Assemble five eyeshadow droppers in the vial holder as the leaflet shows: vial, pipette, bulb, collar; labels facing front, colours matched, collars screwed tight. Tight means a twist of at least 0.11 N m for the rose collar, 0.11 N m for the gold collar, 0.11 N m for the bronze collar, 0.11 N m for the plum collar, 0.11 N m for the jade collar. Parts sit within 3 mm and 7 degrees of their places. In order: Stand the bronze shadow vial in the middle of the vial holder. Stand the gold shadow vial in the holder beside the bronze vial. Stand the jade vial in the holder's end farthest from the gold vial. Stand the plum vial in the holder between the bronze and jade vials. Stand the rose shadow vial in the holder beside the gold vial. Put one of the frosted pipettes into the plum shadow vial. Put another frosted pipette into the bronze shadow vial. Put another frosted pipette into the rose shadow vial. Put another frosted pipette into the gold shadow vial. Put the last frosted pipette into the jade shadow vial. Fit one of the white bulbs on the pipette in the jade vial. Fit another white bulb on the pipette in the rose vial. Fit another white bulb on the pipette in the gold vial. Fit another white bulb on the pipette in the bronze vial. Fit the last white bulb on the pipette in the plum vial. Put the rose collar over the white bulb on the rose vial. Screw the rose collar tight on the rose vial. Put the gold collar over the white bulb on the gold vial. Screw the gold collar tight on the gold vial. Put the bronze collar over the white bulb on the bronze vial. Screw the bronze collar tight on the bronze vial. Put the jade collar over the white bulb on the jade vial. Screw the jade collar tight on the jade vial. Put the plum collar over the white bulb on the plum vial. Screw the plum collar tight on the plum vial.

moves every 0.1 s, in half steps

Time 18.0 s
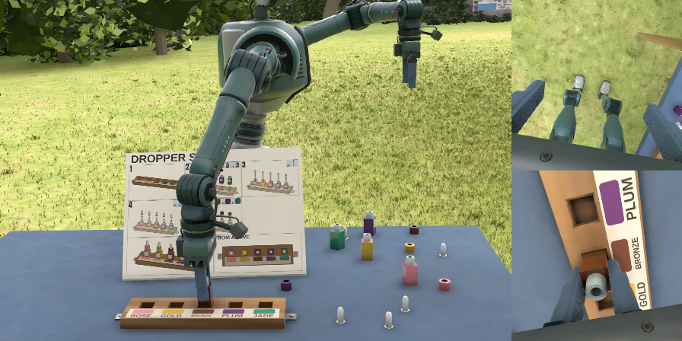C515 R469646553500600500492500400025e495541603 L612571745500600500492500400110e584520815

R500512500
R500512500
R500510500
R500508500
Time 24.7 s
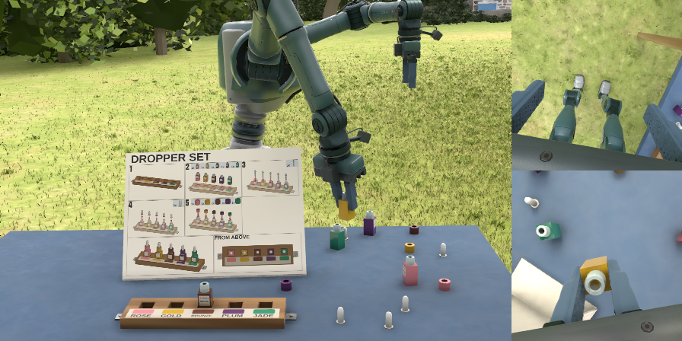C515 R548621611518597519572500430025e509500615 L612571745500600500492500400110e584520815

R426486455500576500500
R425492454501578502500
R425494454501580502500
R427492454500582500500
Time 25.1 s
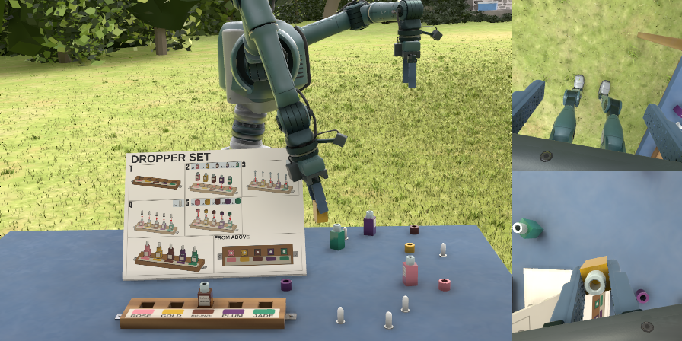C515 R531619600526596505516501401025e497496618 L612571745500600500492500400110e584520815

R429492455500582500500
R431494459500582500500
R432494460500582500500
R432494460498584501500
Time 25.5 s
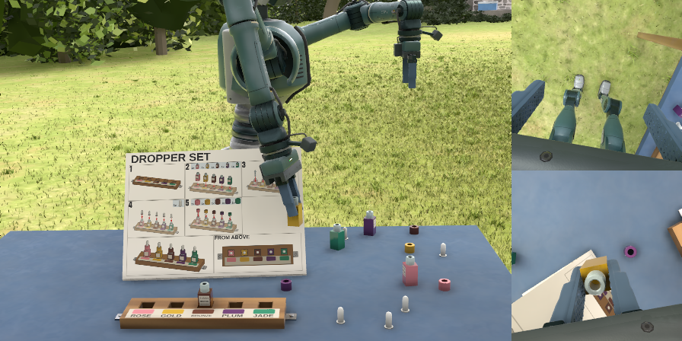C515 R516617592524596489457500410025e490494621 L612571745500600500492500400110e584520815

R434494459501582502500
R434494459501582502500
R434492459500582500500
R434492459500582500500
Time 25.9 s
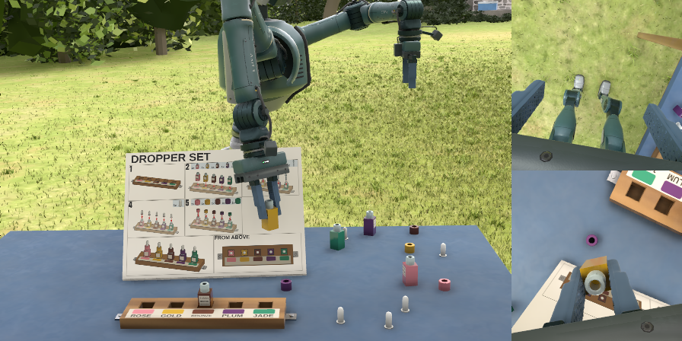C515 R504616584515597479417500444025e490493622 L612571745500600500492500400110e584520815

R435494460500582500500
R435496460500584500500
R434494459500582500500
R433492457500582500500e584520479
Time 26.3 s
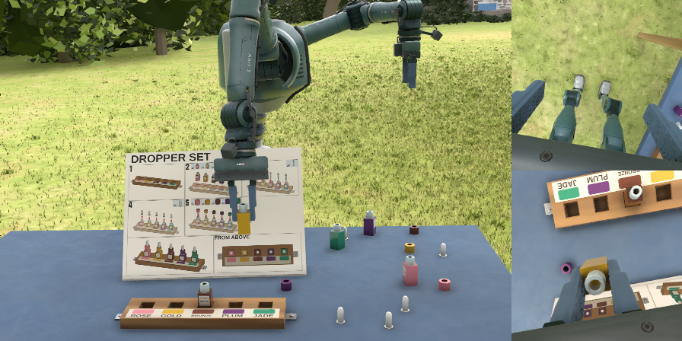C515 R490615576500597474400501502025e498493620 L612571745500600500492500400110e584520815

R433494457500582500500e596534474
R431494456500582500500e592550470
R429496455501580502500e575564468
R426496455500580500500e555574466
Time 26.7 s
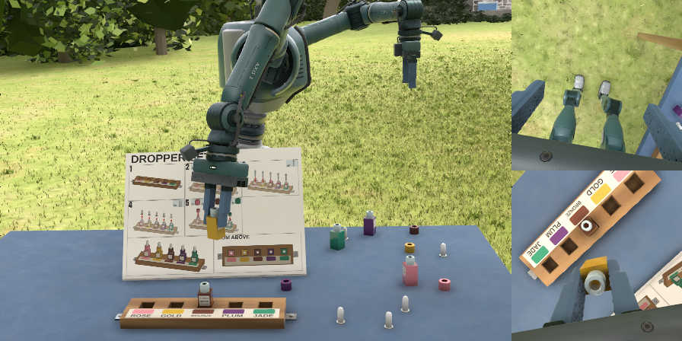C515 R475613567485597479418500557025e516503614 L612571745500600500492500400110e584520815

R426502455500578500500
R431514459500572500500
R438532463500566500500
R449554470500562500500
